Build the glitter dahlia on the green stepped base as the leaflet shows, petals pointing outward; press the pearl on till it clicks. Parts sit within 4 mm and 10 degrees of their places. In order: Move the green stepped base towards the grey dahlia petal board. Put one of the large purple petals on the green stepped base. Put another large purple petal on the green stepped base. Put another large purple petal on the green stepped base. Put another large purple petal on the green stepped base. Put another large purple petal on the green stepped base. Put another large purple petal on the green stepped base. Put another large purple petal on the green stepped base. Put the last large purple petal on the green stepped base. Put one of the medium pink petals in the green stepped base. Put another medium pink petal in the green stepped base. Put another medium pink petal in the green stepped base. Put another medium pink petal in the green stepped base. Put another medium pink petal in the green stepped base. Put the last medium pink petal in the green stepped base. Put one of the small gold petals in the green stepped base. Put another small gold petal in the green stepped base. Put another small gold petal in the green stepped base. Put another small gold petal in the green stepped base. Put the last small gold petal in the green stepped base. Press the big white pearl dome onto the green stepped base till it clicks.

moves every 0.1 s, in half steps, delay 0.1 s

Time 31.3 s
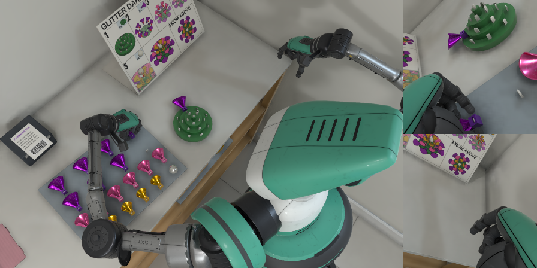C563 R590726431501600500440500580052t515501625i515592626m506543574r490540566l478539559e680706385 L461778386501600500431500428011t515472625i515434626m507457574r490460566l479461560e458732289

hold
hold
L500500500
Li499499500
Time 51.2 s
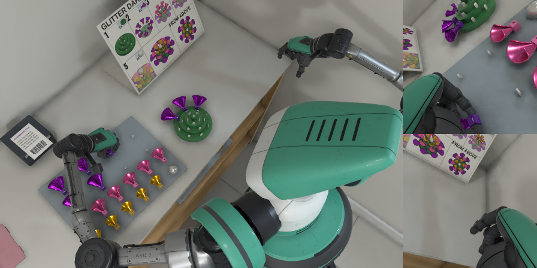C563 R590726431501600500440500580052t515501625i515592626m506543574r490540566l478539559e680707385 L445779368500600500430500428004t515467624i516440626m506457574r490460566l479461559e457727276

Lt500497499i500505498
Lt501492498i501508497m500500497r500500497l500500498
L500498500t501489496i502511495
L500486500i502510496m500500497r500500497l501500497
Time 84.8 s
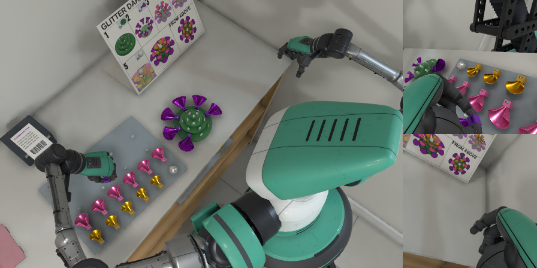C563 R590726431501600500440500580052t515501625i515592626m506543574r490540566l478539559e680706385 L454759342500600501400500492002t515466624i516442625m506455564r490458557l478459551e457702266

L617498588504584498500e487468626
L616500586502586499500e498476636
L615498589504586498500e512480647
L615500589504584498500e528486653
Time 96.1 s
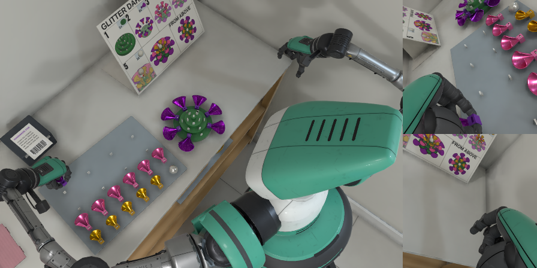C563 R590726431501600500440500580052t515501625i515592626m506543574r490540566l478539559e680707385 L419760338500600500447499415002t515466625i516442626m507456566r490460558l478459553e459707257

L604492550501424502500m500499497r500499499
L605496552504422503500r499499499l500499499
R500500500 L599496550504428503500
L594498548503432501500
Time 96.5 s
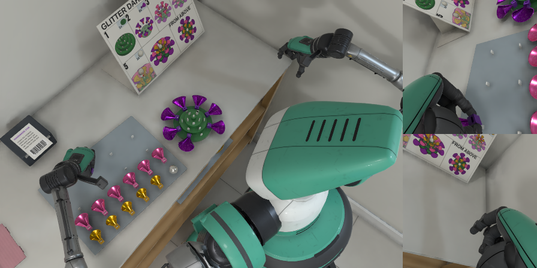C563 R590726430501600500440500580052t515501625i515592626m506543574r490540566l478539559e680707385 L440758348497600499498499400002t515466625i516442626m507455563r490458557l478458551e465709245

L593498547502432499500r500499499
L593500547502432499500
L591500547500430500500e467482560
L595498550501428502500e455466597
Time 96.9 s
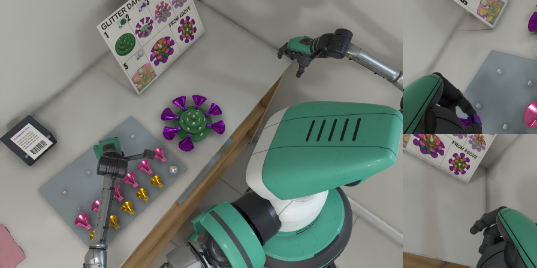C563 R590726430501600500440500580052t515501625i515592626m506543574r490540566l478539559e680706385 L459759357498600498544499410002t515466625i516442626m507455563r490458556l478458551e462708251

L597498551501424502500e454460637
L601500554498420501500e462460680
L607500558497416499500e484460713
L613500561496412502500e519468735
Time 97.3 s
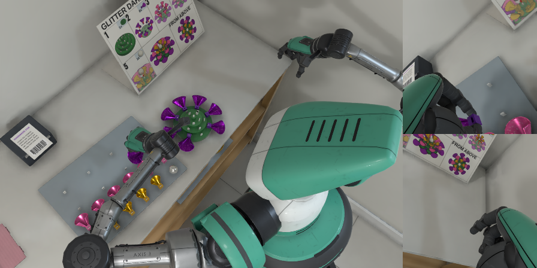C563 R590726430501600500440500580052t515501625i515592626m506543574r490540566l478539559e680707385 L480759368499600496585499448002t515466625i516442626m507455563r490458556l478458551e455700285

L621498564496408502500e555476733
L628500563496406500500e590468712
L627500562495404498500e616454679
L617500560496410497500e629446640
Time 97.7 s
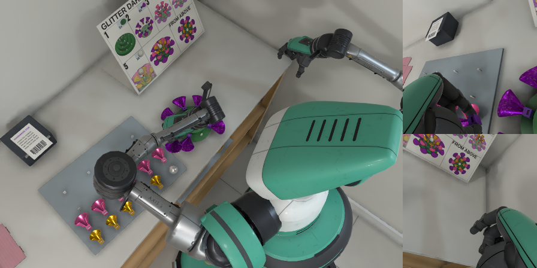C563 R590726431501600500440500580052t515501625i515592626m506543574r490540566l478539559e680706385 L505758380501600494599500511002t515466625i516442626m507455563r490458556l478458551e471692328

L601510549496422497500e620462603
L575518537499442498500e595472565
L543530521499466498500e561494540
L519538511501484497500e528512522
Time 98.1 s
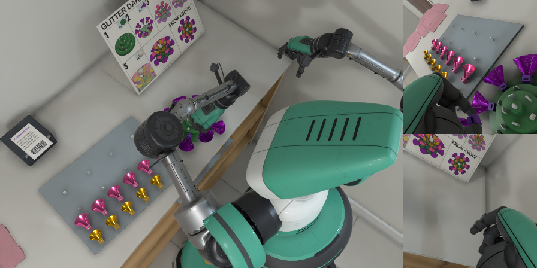C563 R590726431501600500440500580052t515501625i515592626m506543574r490540566l478539559e680706385 L521762388503600493586501551002t515466625i516442626m507455563r490458556l478458551e492687344

L504544505e507518510
L501540502501498497500e499524507
L500530500e495522504
L500518500e495520503
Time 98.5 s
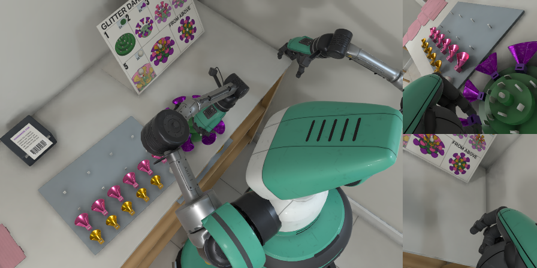C563 R590726431501600500440500580052t515501625i515592626m506543574r490540566l478539559e680706385 L522770389504600494585500553002t515466625i516442626m507455563r490458556l478458551e492691346

hold
hold
hold
L499502498501500502500
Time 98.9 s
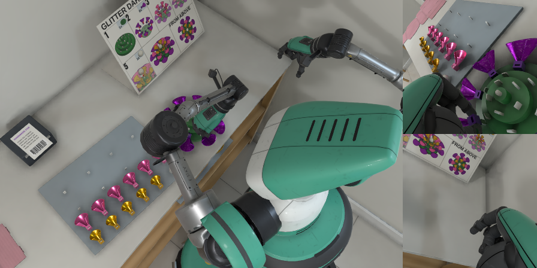C563 R590726430501600500440500580052t515501625i515592626m506543574r490540566l478539559e680706385 L522771389504600494585500553002t515466625i516442626m507455563r490458556l478458551e492693346

L498506496504500503500
L498506496504500503500
L498506496502500504500
L499508498
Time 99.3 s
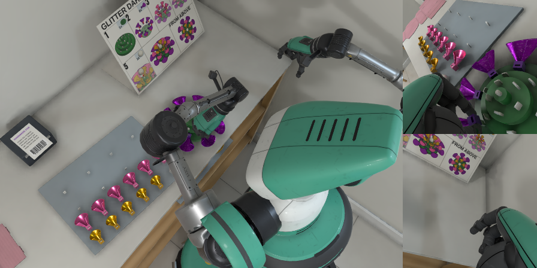C563 R590726430501600500440500580052t515501625i515592626m506543574r490540566l478539559e680706385 L522773388502600496585500553002t515466625i516442626m507455563r490458556l478458551e492693346

L502510499
L500512500
L500514500e494520501
L500516500e493518499
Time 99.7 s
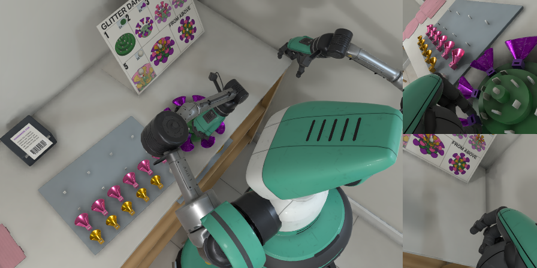C563 R590726431501600500440500580052t515501625i515592626m506543574r490540566l478539559e680706385 L522775388502600496585501553002t515466625i516442626m507455563r490458556l478458551e492695346

L499514498
L500508500
hold
hold
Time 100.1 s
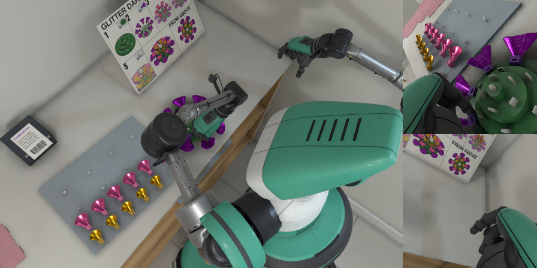C563 R590726430501600500440500580052t515501625i515592626m506543574r490540566l478539559e680706385 L522777388502600496585501553002t515466625i516442626m507455563r490458556l478458551e492697346

hold
hold
hold
hold
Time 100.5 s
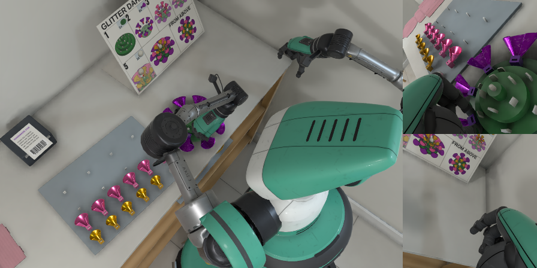C563 R590726430501600500440500580052t515501625i515592626m506543574r490540566l478539559e680706385 L522777388502600496585501553002t515466625i516442626m507455563r490458556l478458551e492697346

hold
hold
hold
hold
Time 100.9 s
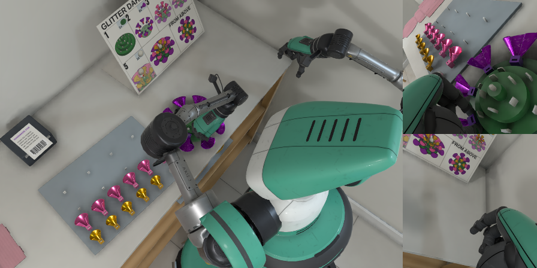C563 R590726430501600500440500580052t515501625i515592626m506543574r490540566l478539559e680706385 L522777388502600496585501553002t515466625i516442626m507455563r490458556l478458551e492697346

hold
hold
hold
hold
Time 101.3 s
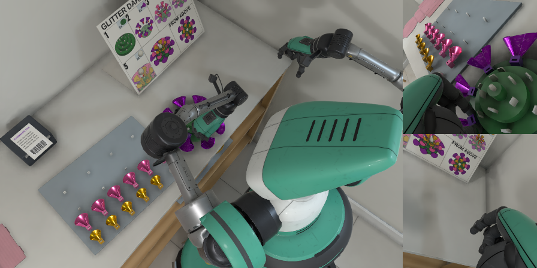C563 R590726430501600500440500580052t515501625i515592626m506543574r490540566l478539559e680706385 L522777388502600496585501553002t515466625i516442626m507455563r490458556l478458551e492697346

hold
hold
hold
hold
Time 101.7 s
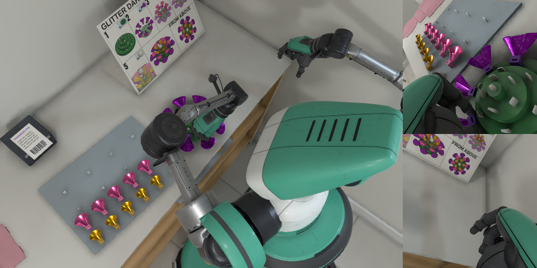C563 R590726430501600500440500580052t515501625i515592626m506543574r490540566l478539559e680706385 L522777388502600496585501553002t515466625i516442626m507455563r490458556l478458551e492697346

hold
hold
hold
hold
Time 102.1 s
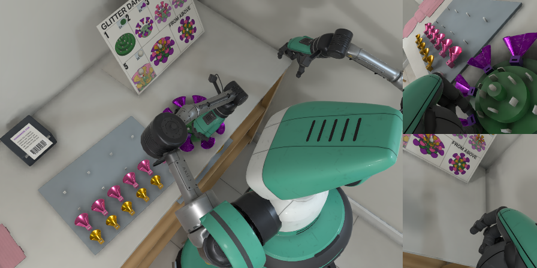C563 R590726430501600500440500580052t515501625i515592626m506543574r490540566l478539559e680706385 L522777388502600496585501553002t515466625i516442626m507455563r490458556l478458551e492697346

hold
hold
hold
hold
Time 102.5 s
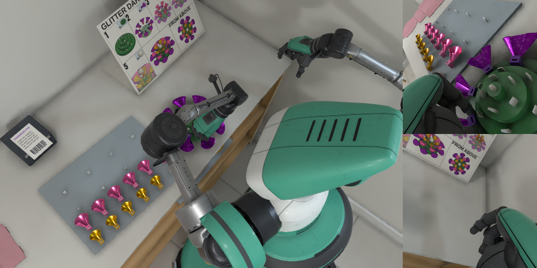C563 R590726430501600500440500580052t515501625i515592626m506543574r490540566l478539559e680706385 L522777388502600496585501553002t515466625i516442626m507455563r490458556l478458551e492697346

hold
hold
hold
hold
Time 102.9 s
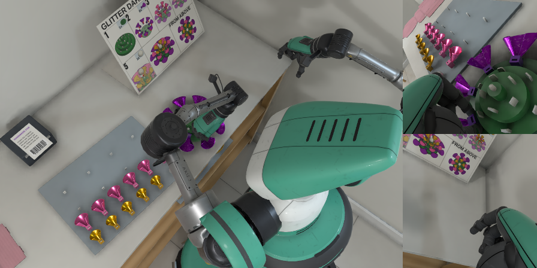C563 R590726430501600500440500580052t515501625i515592626m506543574r490540566l478539559e680706385 L522777388502600496585501553002t515466625i516442626m507455563r490458556l478458551e492697346

hold
Lt502488496i502510496r500499500
Lt501494498i501505498
Lt500501500i499500500r500501500
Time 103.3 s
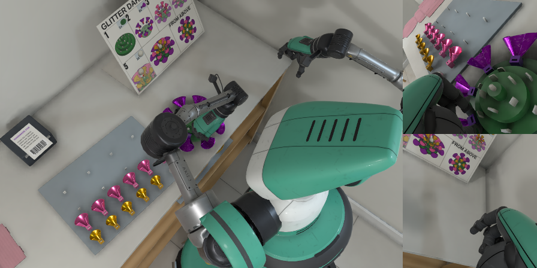C563 R590726430501600500440500580052t515501625i515592626m506543574r490540566l478539559e680706385 L522777388502600496585501553002t515466624i516442625m507455563r490457556l478458551e492697346

Li500499500r500501500
Lt500502500i500499500
Lt500502500i500498500
Lt500504500i499497500
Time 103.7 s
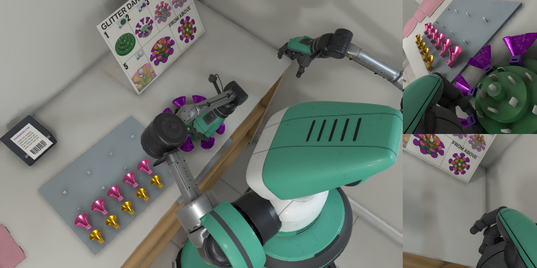C563 R590726430501600500440500580052t515501625i515592626m506543574r490540566l478539559e680706385 L522777388502600496585501553005t515468624i516441625m507455563r490458556l478458551e492697346

Lt500507500i499492500m500500502r500502502l500500502
Lt500507500i499491500m500501507r500501506l500501503
Lt500507500i499492500m500501505r500501506l501502506
Li499495500m500502505l500501504
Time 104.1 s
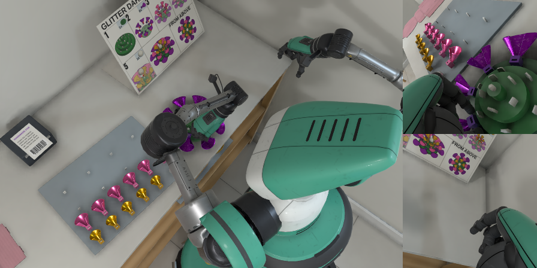C563 R590726430501600500440500580052t515501625i515592626m506543574r490540566l478539559e680706385 L522777388502600496585501553013t515473624i515433625m507456568r490460561l478460555e492697346

L499496498m500501504r500500502l500500503
L499484498t500498500i501500500m499500505r500500504l501501503
L500466500t500492499i501506499m499499502r500500502l501501502
L500450500t501488498i502511498m500499498r500499498l501500498e506458493
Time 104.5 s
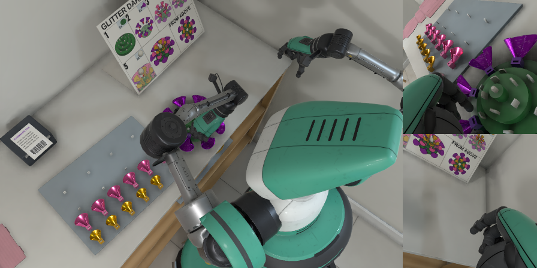C563 R590726431501600500440500580052t515501625i515592626m506543574r490540566l478539559e680706385 L522774388502600496585501553013t515472624i515432625m506457573r490460565l479461559e491695346

L500442500500504500500t500500501i499500500m500499501r500500501l500500501e507442488
L497438499500508500500t500502501i499498501e500456487
L489446496500522500500t500498500i500502500m500500501r500500501l500500501e481472478
L478460495500542500500t500502500i500500501m500500501r500500501l500500501
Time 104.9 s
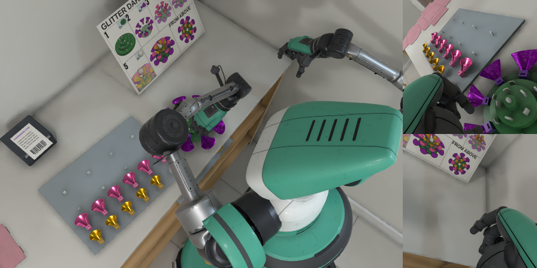C563 R590726431501600500440500580052t515501625i515592626m506543574r490540566l478539559e680707385 L521762388501600496588501547008t515469624i515435625m506456573r490460566l479461559e491686343

L469478490500564500500m500500501
L463490487502582499500
L461496483503592501500e441470433
L459498480503594501500t500501500e437472419
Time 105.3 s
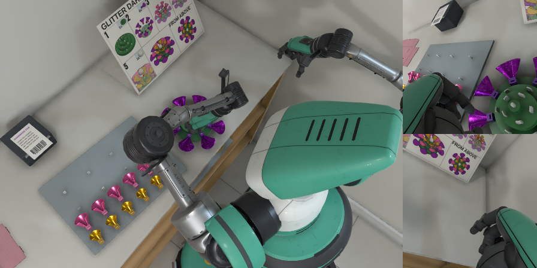C563 R590726431501600500440500580052t515501625i515592626m506543574r490540566l478539559e680707385 L513759386500600497600500494011t515471624i515434626m506457574r490460566l479461560e481680332

L460500477502594499500e433482406
L462500476502594499500e427492389
L462500472502596499500e428508372
L463498469502596499500e437516359
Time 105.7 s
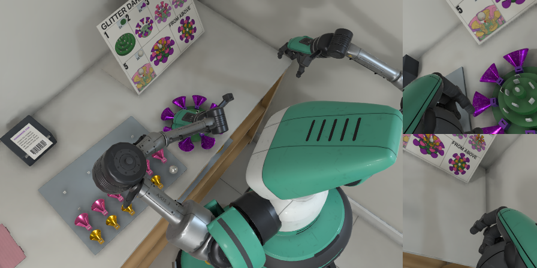C563 R590726431501600500440500580052t515501625i515592626m506543574r490540566l478539559e680706385 L505759381499600498574500433011t515472624i515434626m506457574r490460566l479461560e466678310

L464498466502594499500
L464500466502594499500
L466500465500588500500
L469500468499580498500
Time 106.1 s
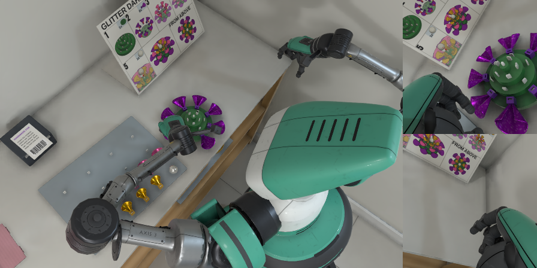C563 R590726430501600500440500580052t515501625i515592626m506543574r490540566l478539559e680707385 L498759374498600499516500401011t515472624i515434626m506457574r490460566l479461560e458686281

L473500471501572497500
L473500471501568497500
L473500471500568500500e498550454
L474502468500568500500e498552468
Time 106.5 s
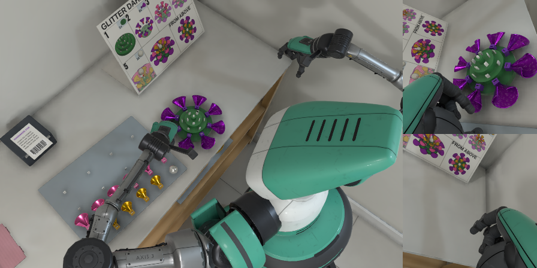C563 R590726430501600500440500580052t515501625i515592626m506543574r490540566l478539559e680706385 L493759368499600500466500406011t515472624i515434626m506457574r490460566l479461560e457695267

L477510466499566498500
L482518471499558498500
L489528481497540499500
L494536492498520501500
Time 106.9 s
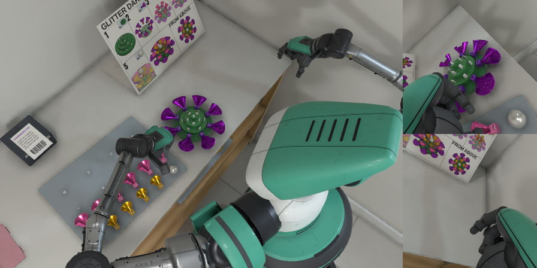C563 R590726430501600500440500580052t515501625i515592626m506543574r490540566l478539559e680706385 L489762362501600500433501426011t515472624i515434626m506457574r490460566l479461560e457701265

L498540496
L499538498500502500500
L500530500
L500520500
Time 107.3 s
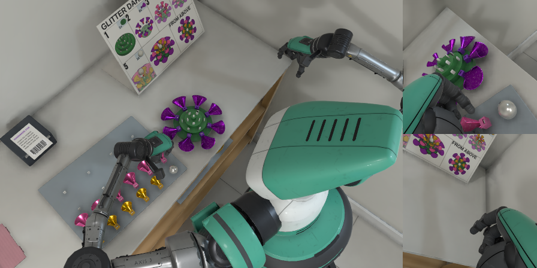C563 R590726430501600500440500580052t515501625i515592626m506543574r490540566l478539559e680706385 L489770362501600500430500428011t515472624i515434626m506457574r490460566l479461560e457703266

hold
hold
hold
hold
L504508503
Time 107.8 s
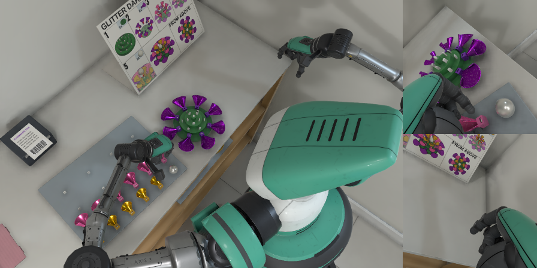C563 R590726430501600500440500580052t515501625i515592626m506543574r490540566l478539559e680706385 L489771362500600500430500428011t515472624i515434626m506457574r490460566l479461560e457703266

L504518505
L504528505500498500500
L504530503501498502500
L503526501
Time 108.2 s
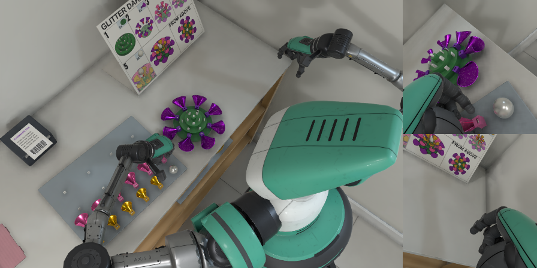C563 R590726431501600500440500580052t515501625i515592626m506543574r490540566l478539559e680706385 L490776363500600500431500428011t515472624i515434626m506457574r490460566l479461560e456704268

L503518501
L500510500
hold
hold
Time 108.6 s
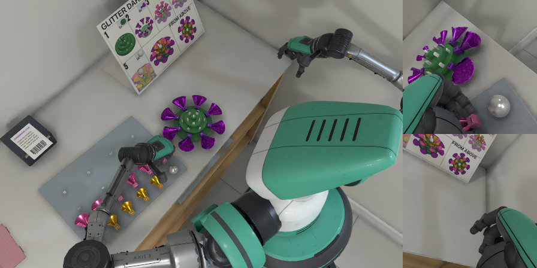C563 R590726430501600500440500580052t515501625i515592626m506543574r490540566l478539559e680706385 L490779363500600500431500428011t515472624i515434626m506457574r490460566l479461560e456705269

hold
hold
Li499500499
Lt500496500i500506499
Li500506500
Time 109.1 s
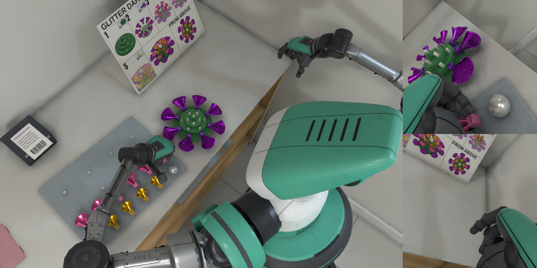C563 R590726430501600500440500580052t515501625i515592626m506543574r490540566l478539559e680706385 L490779363500600500431500428010t515471624i515436625m506456574r490460566l479461560e456705269

Lt500496500
Lt500496500i500505500
Li501506500
Lt500499500i500501499
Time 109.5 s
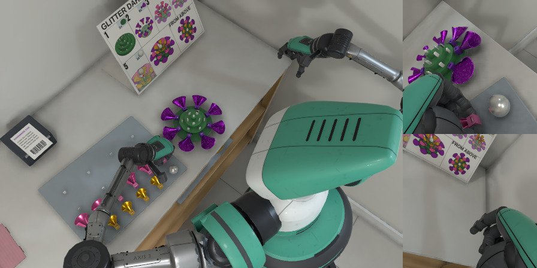C563 R590726430501600500440500580052t515501625i515592626m506543574r490540566l478539559e680706385 L490779363500600500431500428003t515467624i516441626m506456574r490460566l479461560e456705269

Lt500497499i501505498r500500499l500500499
Lt501492498i502509497m500500497r500500497l500500497
Lt501489497i502512496l501500497
Lm500500497r500500497
